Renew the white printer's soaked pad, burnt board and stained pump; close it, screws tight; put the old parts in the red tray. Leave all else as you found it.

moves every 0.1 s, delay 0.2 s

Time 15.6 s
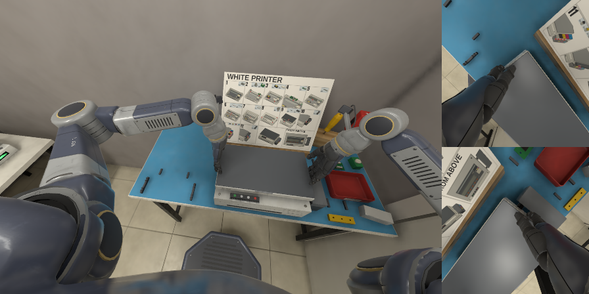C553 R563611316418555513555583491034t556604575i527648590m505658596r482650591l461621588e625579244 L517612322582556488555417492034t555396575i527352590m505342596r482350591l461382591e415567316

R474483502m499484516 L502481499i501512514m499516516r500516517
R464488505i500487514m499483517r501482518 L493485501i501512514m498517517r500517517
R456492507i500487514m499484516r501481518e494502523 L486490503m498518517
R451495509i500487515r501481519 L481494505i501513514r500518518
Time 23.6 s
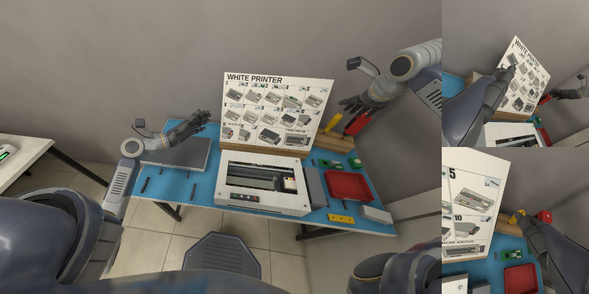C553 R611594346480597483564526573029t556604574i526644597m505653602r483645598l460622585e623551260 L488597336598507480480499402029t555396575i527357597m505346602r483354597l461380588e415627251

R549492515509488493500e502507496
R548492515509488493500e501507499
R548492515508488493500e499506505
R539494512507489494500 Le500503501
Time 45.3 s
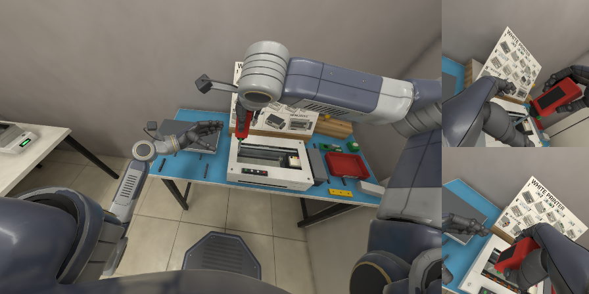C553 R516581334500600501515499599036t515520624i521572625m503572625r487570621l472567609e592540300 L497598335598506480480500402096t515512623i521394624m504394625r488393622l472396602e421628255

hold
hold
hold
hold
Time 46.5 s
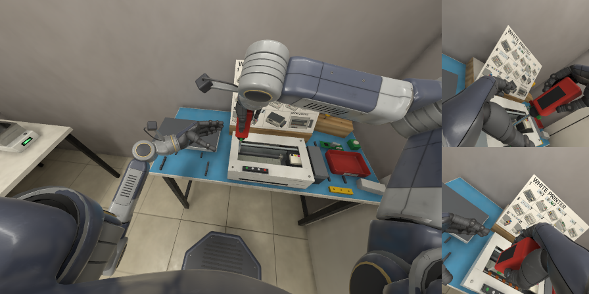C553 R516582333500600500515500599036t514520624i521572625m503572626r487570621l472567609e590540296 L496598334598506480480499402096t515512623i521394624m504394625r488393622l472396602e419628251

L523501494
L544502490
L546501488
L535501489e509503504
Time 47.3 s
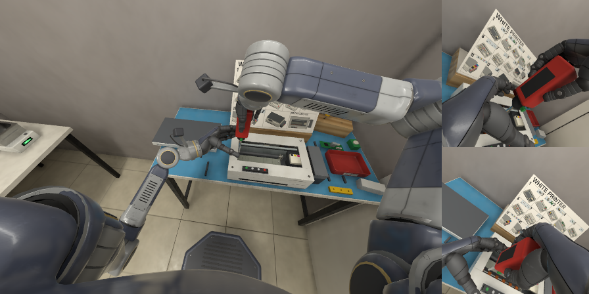C553 R516582333500600500515500599036t514520624i521572625m503572626r487570621l472567609e590540296 L515599329598506479479499402096t515512623i521394624m504394625r488393622l472396602e424631252

L499500491
L499500491
L500499493i501504502
Li501505502
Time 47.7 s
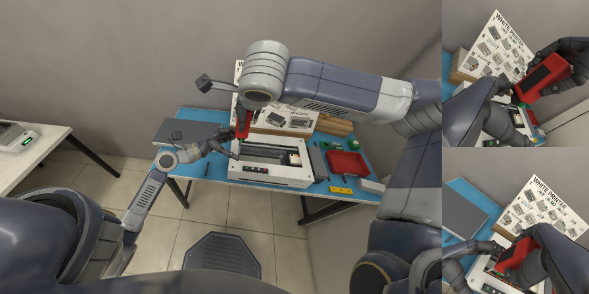C553 R516582333500600499515501599036t514520624i521571625m503572626r487570621l472567609e590540297 L514599326598506480480499402096t515512623i521390623m504394625r488393622l472396602e424630249

hold
L500500498i500503501
hold
Li500503501
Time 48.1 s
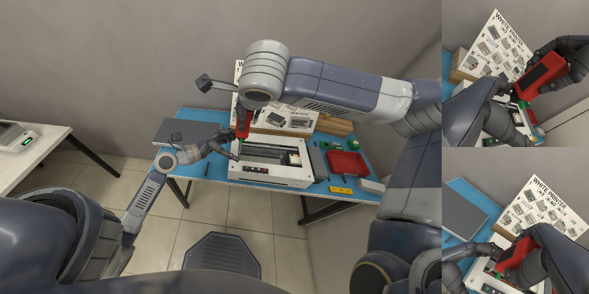C553 R516582333500600499515501599036t514520624i521571625m503572626r487570621l472567609e590540297 L514599325598506480480499402096t515512623i521394624m504394625r488393622l472396602e423630248

hold
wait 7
Li500501500
hold
hold
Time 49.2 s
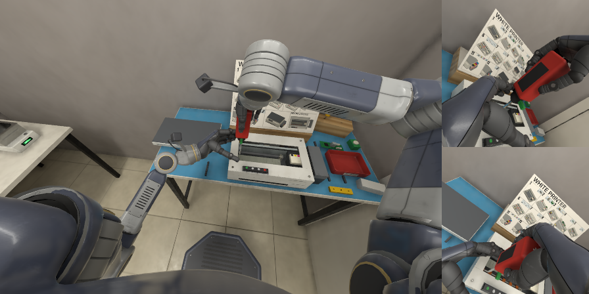C553 R516582333500600499515501599036t514520624i521571625m503572626r487570621l472567609e590540297 L514599325598506480480499402096t515512623i521395624m504394625r488393622l472396602e423630248

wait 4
Li501500500
hold
Li501499500
hold
hold
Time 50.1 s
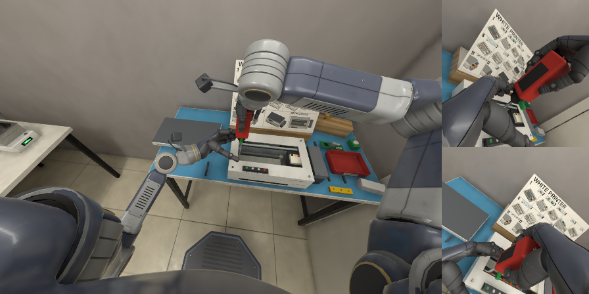C553 R516582333500600499515501599036t514520624i521571625m503572626r487570621l472567609e590540297 L514599325598506480480499402096t515512623i521395624m504394625r488393622l472396602e423630248

R520499506 L501499507501500500500i500501500
R539500512 L499499515
R548501515501500501500e538511474 L482499515e503501507
R548500514e537511472 L462497512500499501500
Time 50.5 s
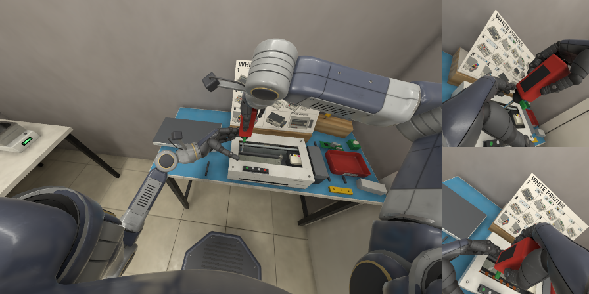C553 R522582335500600500515500599036t515520624i521572625m503572625r487570621l472567609e593541295 L515599327598506480480500402096t515512623i522395625m504394625r488393622l472396602e425631249

R546499513e530512474 L452495509501499504500i500496499
R544499513500500500500e527512474 L452494507502500508500
R545500514e524511474 L455493506503500515500
R546500515501500501500e521513475 L460492505504500523500
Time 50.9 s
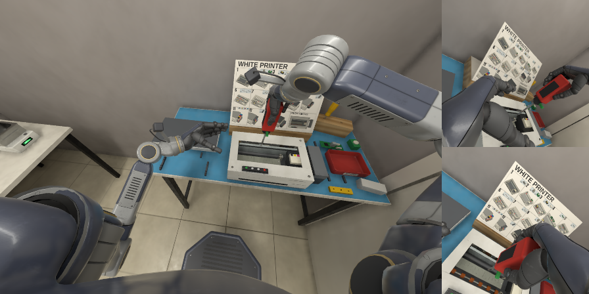C553 R542583342499600500515500599036t515520624i521572625m503572625r487570621l472567609e608546284 L498598333597511480480500402096t515512623i521397625m504394625r488393622l472396602e421629251

R546500515e517511477 L463491504504499526500
R546500514t503528492r500497500e514512480 L463491503505499526500
R546500514e511511483 L463491503505499526500
R545500514500500501500e509510485 L463491503504500526500
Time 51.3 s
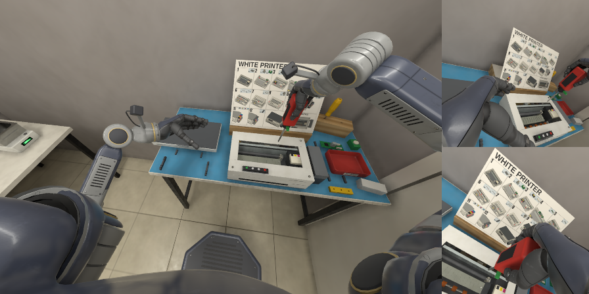C553 R563583349497600501515500599036t515520624i521572625m503572625r487570621l472567609e617551272 L480596336588544483482499402096t515512623i521395625m504394625r488393622l472396602e401616258

R545500514e506508489 L464492504504500526500
R544501514501500500500t501528492r501496499e505507490 L464492504505499526500
R538510511e504510492 L464493503505499526500
R530519508501500500500e503515494 L464493503505500526500
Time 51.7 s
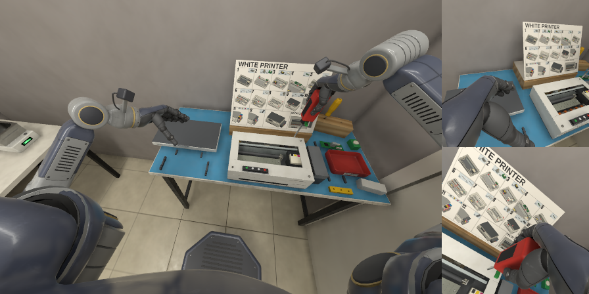C553 R583584356496600500514500599036t516520624i521572625m503572625r487570622l472567609e621555266 L463593338563576488483499401096t515512623i521395625m504394625r488393622l472396602e386598264

R516518504e501513498 L464493503505500527500
R504512500500500500500e500507500 L464494503504499527500
R499504499 L464495503504499526500
L466495503504499524500
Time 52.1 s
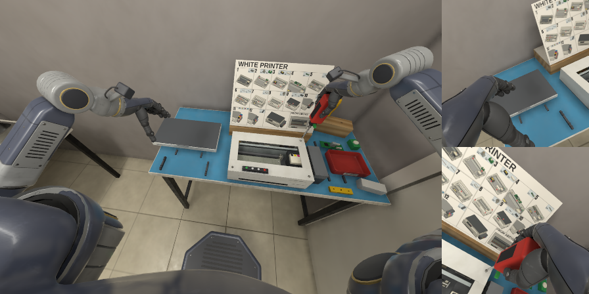C553 R593592359496600501514500599036t516520624i521572625m503572625r487570622l472567609e622561263 L445591340528596495484499401096t515512623i521395625m504394625r488393622l472396602e379580265

L479496501503500515500
hold
L500500499
hold
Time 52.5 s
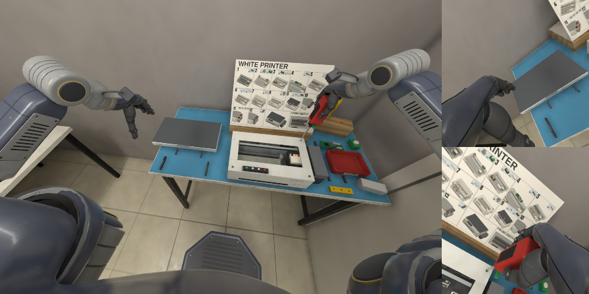C553 R593592359496600501514500599036t516520624i521572625m503572625r487570622l472567609e623561263 L433590342500600500485500401096t515512623i521395625m504394625r488393622l472396602e376569265

hold
hold
hold
R499498498
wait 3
Rt500528492m501491497
hold
hold
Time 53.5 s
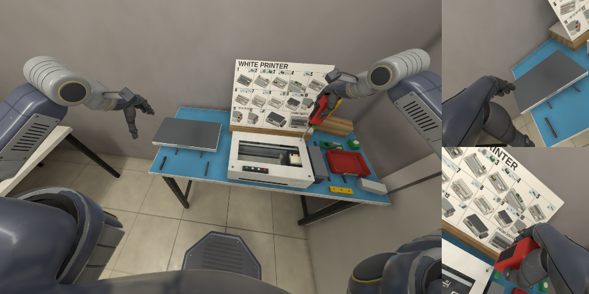C553 R593592359496600501514500599036t516520624i521572625m503572625r487570622l472567609e623561263 L433590342500600500485500401096t515512623i521395625m504394625r488393622l472396602e376569265

R502500498
R503501498
hold
hold
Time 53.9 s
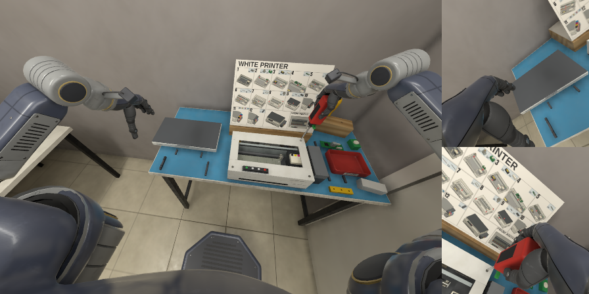C553 R593592359496600501514500599036t515520624i521572625m504572625r487570622l472567609e623562262 L433590342500600500485500401096t515512623i521395625m504394625r488393622l472396602e376569265

hold
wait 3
R500499499
R500502499
R500504498
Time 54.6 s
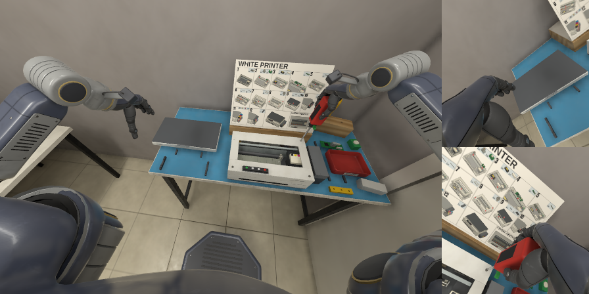C553 R594593359496600501514500599036t515520624i521572625m504572625r487570622l472567609e623562262 L433590342500600500485500401096t515512623i521395625m504394625r488393622l472396602e376569265

R500505498
R500505499
R499506499
R499507499
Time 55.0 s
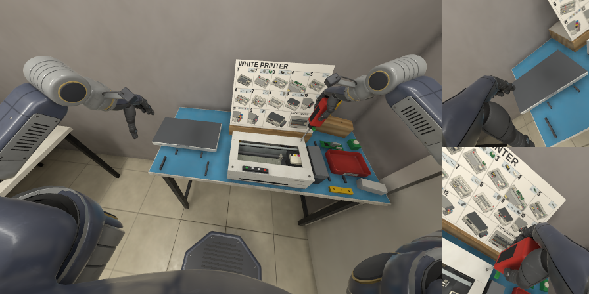C553 R594595359496600501514499599036t515520624i521572625m504572625r487570622l472567609e623563262 L433590342500600500485500401096t515512623i521395625m504394625r488393622l472396602e376569265

R500507499
hold
hold
hold
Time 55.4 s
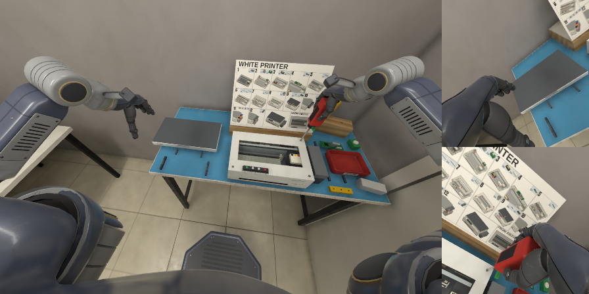C553 R594595360496600502514499599036t515520624i521571625m504572625r487569622l472567609e623564263 L433590342501600500485500401096t515512623i521395625m504394625r488393622l472396602e377569266

hold
hold
hold
hold
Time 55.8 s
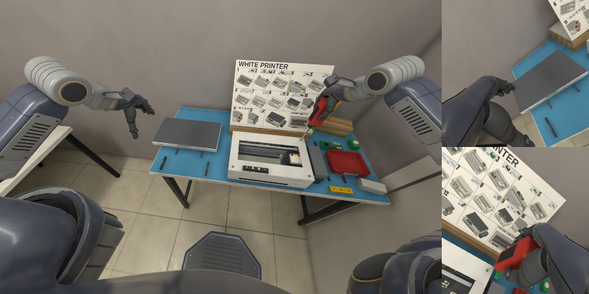C553 R594595360496600502514499599036t515520624i521571625m504572625r487569622l472567609e623564263 L433590342501600500485500401096t515512623i521395625m504394625r488393622l472396602e377569266

R501507498
hold
hold
R501507498
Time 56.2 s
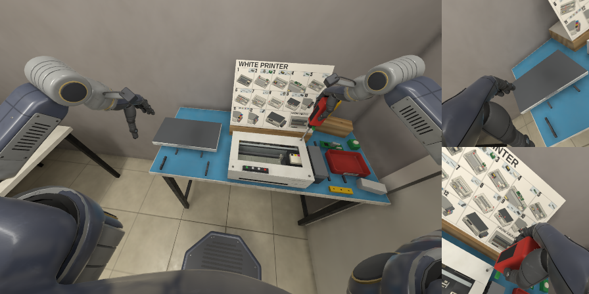C553 R594594360496600502514499599036t515520624i521571625m504572625r487569622l472567609e623563263 L433590342501600500485500401096t515512623i521395625m504394625r488393622l472396602e377569266

hold
hold
R501507499
hold
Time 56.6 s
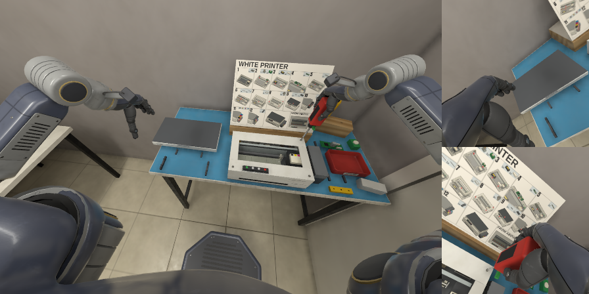C553 R594594360496600502514499599036t515520624i521571625m504572625r487569622l472567609e623563263 L433590342501600500485500401096t515512623i521395625m504394625r488393622l472396602e377569266

R501507498
R501507498
hold
R501507498
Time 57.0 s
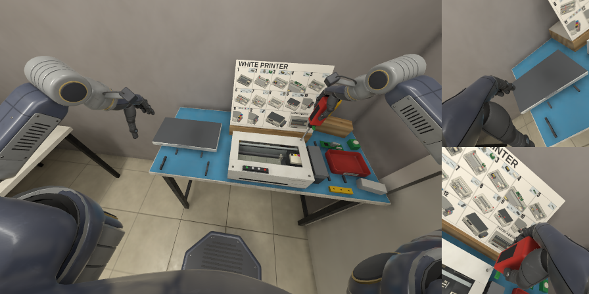C553 R594594360496600502514499599036t515520624i521571625m504572625r487569622l472567609e623563263 L433590342501600500485500401096t515512623i521395625m504394625r488393622l472396602e377569266

hold
R501507498
Rt499528492
R500507498
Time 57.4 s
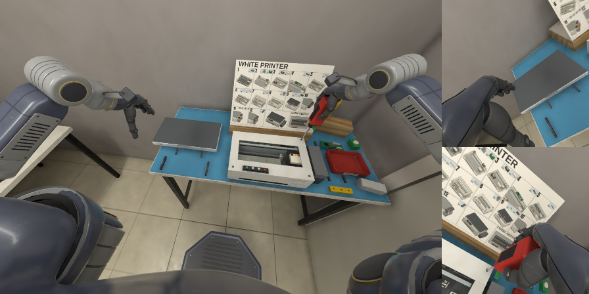C553 R594594360496600502514499599036t515520624i521571625m504572625r487569622l472567609e623563263 L433590342501600500485500401096t515512623i521395625m504394625r488393622l472396602e377569266

hold
R501507499
R501506499
hold
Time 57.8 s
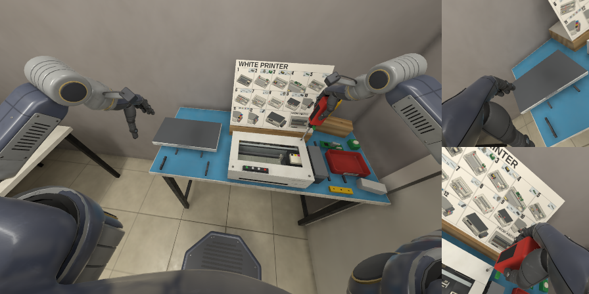C553 R594594360496600502514499599036t515521624i521572625m504572625r487570622l472567609e623563263 L433590342501600500485500401096t515512623i521395625m504394625r488393622l472396602e377569266

hold
R501507498
hold
hold
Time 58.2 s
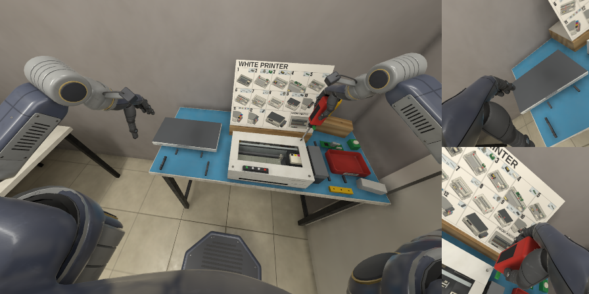C553 R594594360496600502514499599036t515521624i521572625m504572625r487570622l472567609e623563263 L433590342501600500485500401096t515512623i521395625m504394625r488393622l472396602e377569266

hold
hold
hold
hold
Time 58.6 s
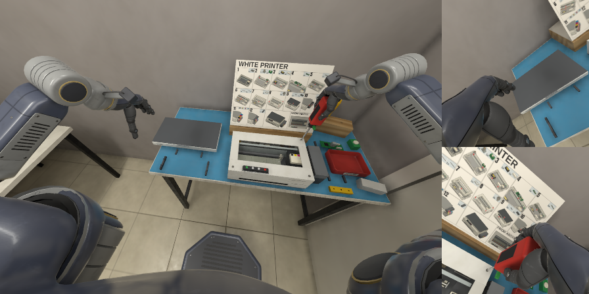C553 R594594360496600502514499599036t515521624i521572625m504572625r487570622l472567609e623563263 L433590342501600500485500401096t515512623i521395625m504394625r488393622l472396602e377569266

hold
hold
hold
R501503498
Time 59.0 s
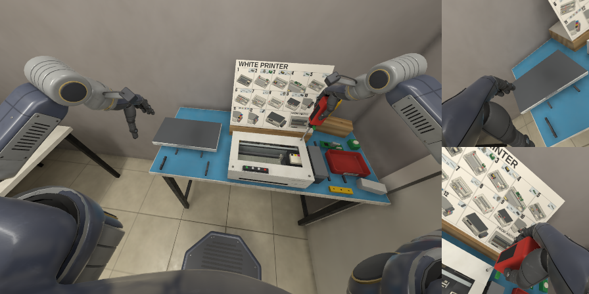C553 R594594360496600502514499599036t515521624i521572625m504572625r487570622l472567609e623563263 L433590342501600500485500401096t515512623i521395625m504394625r488393622l472396602e377569266

R501500498
R500498499
R500495499
R500491498
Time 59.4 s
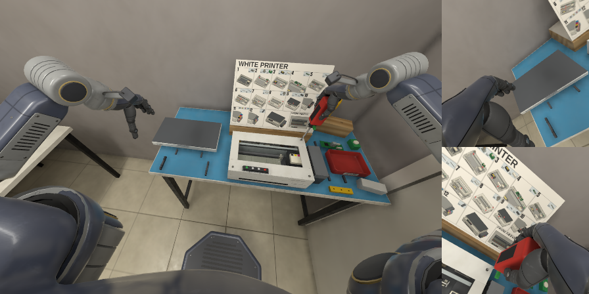C553 R594593359496600501514500599036t515521624i521572625m504572625r487570622l472567609e623563262 L433590342500600500485500401096t515512623i521395625m504394625r488393622l472396602e377569266

R499488495
R497489479
R494492462e510497472
R494493454500499500500
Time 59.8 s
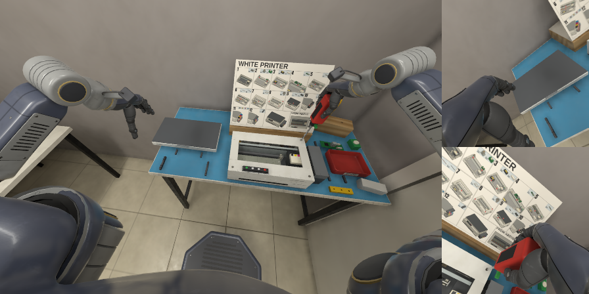C553 R594590357496600501514500599036t514520624i521572625m504572625r487570622l472567609e623562262 L433590342500600500485500401096t515512623i521395625m504394625r488393622l472396602e376569265

R493493453t501528492i500485496m500491497
R493493454e507501467
R493493454499500499500e505499468
R493493454499499499500e503501468
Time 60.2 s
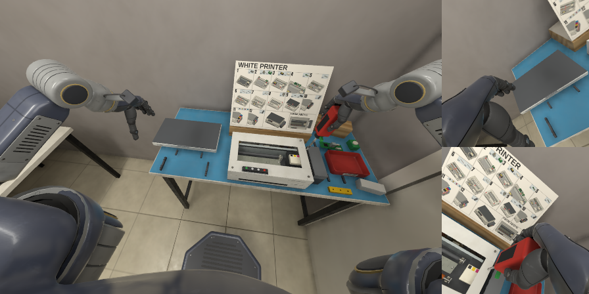C553 R591589338496600501513499599036t514520624i521571625m504572625r487570622l472567609e627563249 L433591342500600500485500401096t515512623i521395625m504394625r488393622l472396602e376570265

R492494455e501501468
R493505461e500506468
R495514470e498512474
R498515483
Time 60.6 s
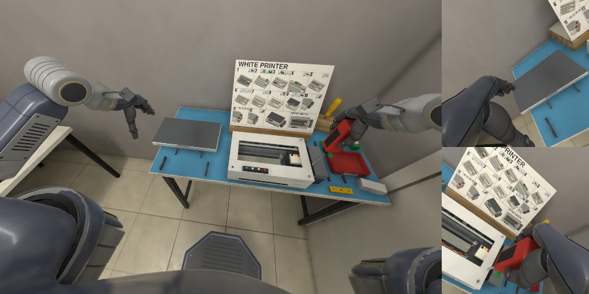C553 R588586319498600501512499599036t514520624i521571625m504572625r487570622l472567609e628563233 L433590342500600500485500401096t515512623i521395625m504394625r488393622l472396602e376569266

R499512494
R500506499
Rt502528492i500485497
hold
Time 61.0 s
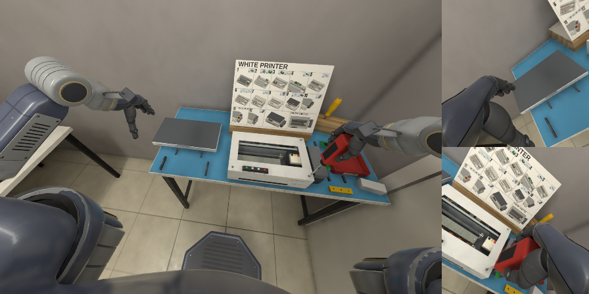C553 R587592313497600501512500599036t514520624i521571625m504572625r487570622l472567609e627568225 L433590342500600500485500401096t515512623i521395625m504394625r488393622l472396602e376569266

hold
R499499499500500499500
hold
hold
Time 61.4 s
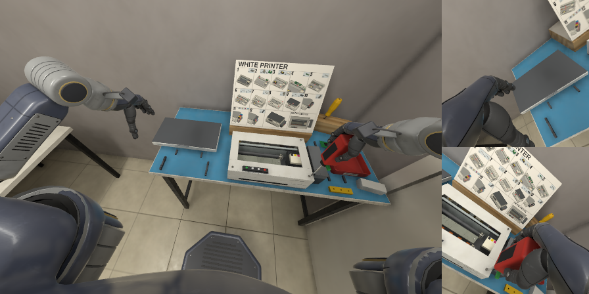C553 R587592313497600501512500599036t515520624i522571626m504572625r488570622l472567609e627568225 L433590342500600500485500401096t515512623i521395625m504394625r488393622l472396602e376569266

hold
R500498498
hold
R499499500
R498500501
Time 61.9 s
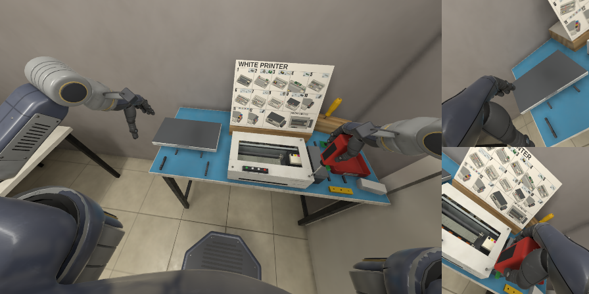C553 R587593313498600500512500599036t515520624i522571626m504572625r488570622l472567609e627568226 L433590342500600500485500401096t515512623i521395625m504394625r488393622l472396602e376569266

hold
hold
hold
hold
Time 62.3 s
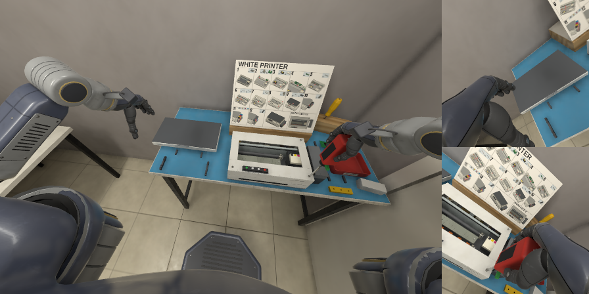C553 R586593314498600500512500599036t515520624i522571626m504572625r488570622l472567609e627568226 L433590342500600500485500401096t515512623i521395625m504394625r488393622l472396602e376569266

Rt503528492i499485496m500491498
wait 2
R499500499
R499502500
R499504500
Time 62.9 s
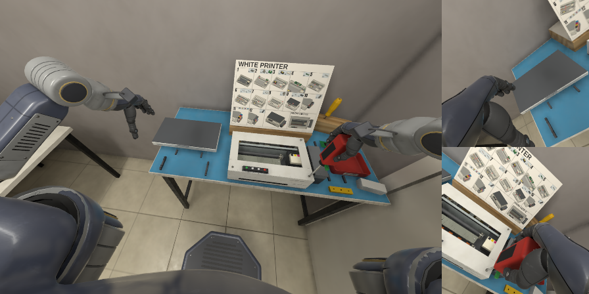C553 R586593314498600500512500599036t516520624i522572626m504572626r488569622l472567609e627568226 L433590342500600500485500401096t515512623i521395625m504394625r488393622l472396602e376569266

R500505499
R500506498
R499506498
hold
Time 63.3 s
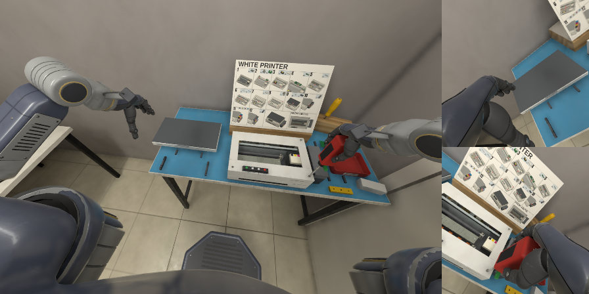C553 R586595314498600501512499599036t516520624i522572626m504572626r488569622l472567609e627569226 L433590342500600500485500401096t515512623i521395625m504394625r488393622l472396602e376569266

hold
Rt499528492
hold
hold
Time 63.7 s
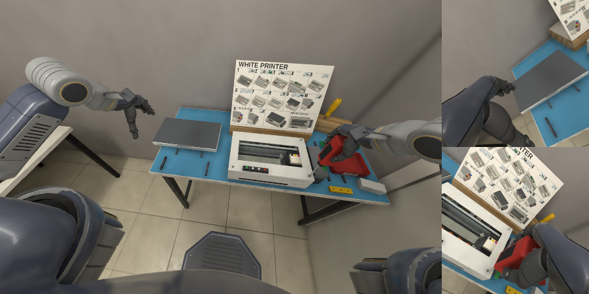C553 R586595314498600501513499599036t517520624i521572625m504571625r488569621l472567609e628569227 L433590342501600500485500401096t515512623i521395625m504394625r488393622l472396602e377569266

R501505498
hold
hold
hold
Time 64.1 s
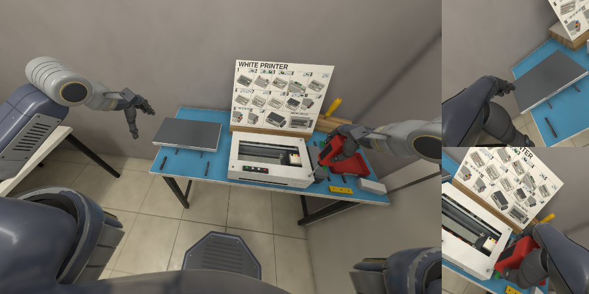C553 R586595314498600501512499599036t517521624i521572625m504571625r488569621l472567609e628569227 L433590342501600500485500401096t515512623i521395625m504394625r488393622l472396602e377569266

Rt498527492
hold
hold
hold
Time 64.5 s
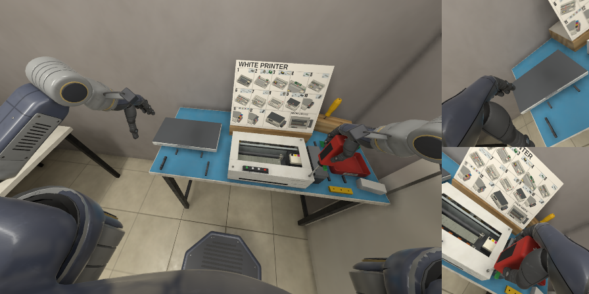C553 R586595315498600501513499599036t517521624i521572625m504571625r488569621l472567609e628569227 L433590342501600500485500401096t515512623i521395625m504394625r488393622l472396602e377569266

R501505498
hold
hold
R500506498
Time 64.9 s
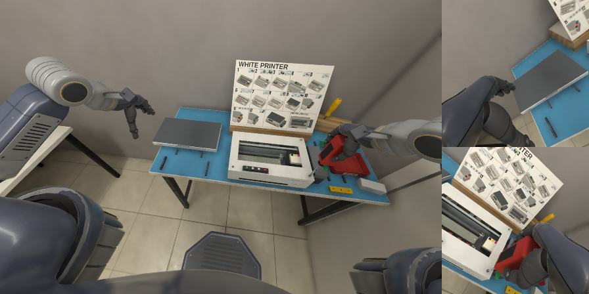C553 R586595315498600501513499599036t516520624i521571625m504571625r488569622l472567609e628569227 L433590342501600500485500401096t515512623i521395625m504394625r488393622l472396602e377569266

hold
hold
R501506498
R501506498
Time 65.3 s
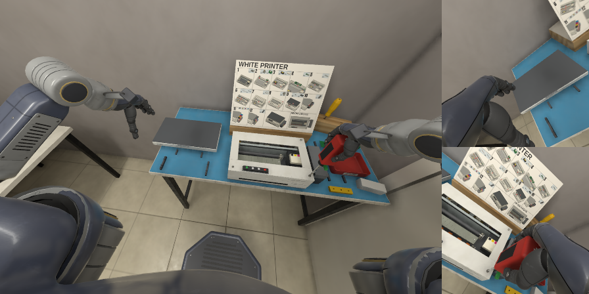C553 R586594315498600501513499599036t516520624i521571625m504571625r488569622l472567609e628569227 L433590342501600500485500401096t515512623i521395625m504394625r488393622l472396602e377569266

R501506498
hold
R500506498
R500506498
